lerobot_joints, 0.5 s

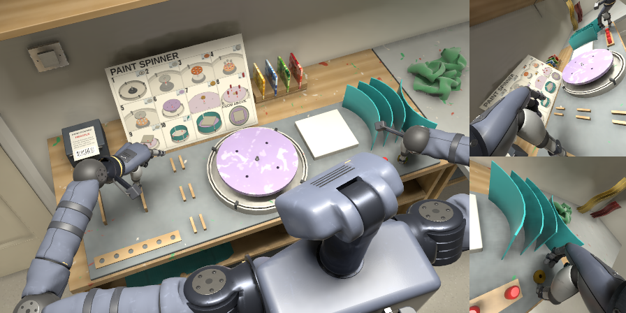R joints 66 87 -87 124 38 -75 98, 426 -453 52, 0 0 -100, 67 -74 0, 44, tips 15 17 124, 24 76 126, 6 76 126, -10 40 67, -22 39 60. L joints 65 78 -64 109 108 -46 -29, 517 287 179, 16 -19 -97, -63 74 -25, 72, tips 15 13 123, 16 -105 124, 6 -43 74, -10 -40 67, -21 -39 60. Torso joints 676. Base. Camera -208 246 1199, 56 -15 -82, -30 -95 -3
{"right_j1.pos": 65.7, "right_j2.pos": 87.4, "right_j3.pos": -87.2, "right_j4.pos": 124.0, "right_j5.pos": 38.2, "right_j6.pos": -74.5, "right_j7.pos": 97.8, "right_grip.pos": 46, "right_thumb_x.pos": 15.0, "right_thumb_y.pos": 17.2, "right_thumb_z.pos": 124.5, "right_index_x.pos": 23.7, "right_index_y.pos": 75.8, "right_index_z.pos": 125.7, "right_middle_x.pos": 6.3, "right_middle_y.pos": 76.4, "right_middle_z.pos": 125.5, "right_ring_x.pos": -10.0, "right_ring_y.pos": 40.4, "right_ring_z.pos": 66.5, "right_little_x.pos": -21.6, "right_little_y.pos": 38.6, "right_little_z.pos": 60.0, "left_j1.pos": 65.0, "left_j2.pos": 78.1, "left_j3.pos": -64.0, "left_j4.pos": 108.6, "left_j5.pos": 107.9, "left_j6.pos": -45.7, "left_j7.pos": -29.0, "left_grip.pos": 75, "left_thumb_x.pos": 15.5, "left_thumb_y.pos": 12.7, "left_thumb_z.pos": 122.9, "left_index_x.pos": 15.6, "left_index_y.pos": -105.5, "left_index_z.pos": 123.8, "left_middle_x.pos": 6.0, "left_middle_y.pos": -43.1, "left_middle_z.pos": 74.1, "left_ring_x.pos": -10.2, "left_ring_y.pos": -40.2, "left_ring_z.pos": 66.8, "left_little_x.pos": -21.3, "left_little_y.pos": -38.7, "left_little_z.pos": 59.7, "t1.pos": 676.0, "forward.pos": 0.0, "left.pos": 0.0, "turn_left.pos": 0.0}

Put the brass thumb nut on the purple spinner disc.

{"right_j1.pos": 64.9, "right_j2.pos": 87.0, "right_j3.pos": -87.8, "right_j4.pos": 123.5, "right_j5.pos": 37.0, "right_j6.pos": -73.7, "right_j7.pos": 98.7, "right_grip.pos": 44, "right_thumb_x.pos": 15.0, "right_thumb_y.pos": 19.7, "right_thumb_z.pos": 124.5, "right_index_x.pos": 23.7, "right_index_y.pos": 72.8, "right_index_z.pos": 125.7, "right_middle_x.pos": 6.3, "right_middle_y.pos": 73.5, "right_middle_z.pos": 125.6, "right_ring_x.pos": -10.1, "right_ring_y.pos": 40.4, "right_ring_z.pos": 66.6, "right_little_x.pos": -21.4, "right_little_y.pos": 38.6, "right_little_z.pos": 60.1, "left_j1.pos": 65.0, "left_j2.pos": 78.1, "left_j3.pos": -64.0, "left_j4.pos": 108.6, "left_j5.pos": 107.9, "left_j6.pos": -45.7, "left_j7.pos": -29.0, "left_grip.pos": 75, "left_thumb_x.pos": 15.5, "left_thumb_y.pos": 12.6, "left_thumb_z.pos": 122.9, "left_index_x.pos": 15.7, "left_index_y.pos": -105.3, "left_index_z.pos": 123.9, "left_middle_x.pos": 6.0, "left_middle_y.pos": -43.1, "left_middle_z.pos": 74.0, "left_ring_x.pos": -10.2, "left_ring_y.pos": -40.2, "left_ring_z.pos": 66.5, "left_little_x.pos": -20.7, "left_little_y.pos": -38.1, "left_little_z.pos": 60.4, "t1.pos": 675.9, "forward.pos": 0.0, "left.pos": 0.1, "turn_left.pos": 0.0}
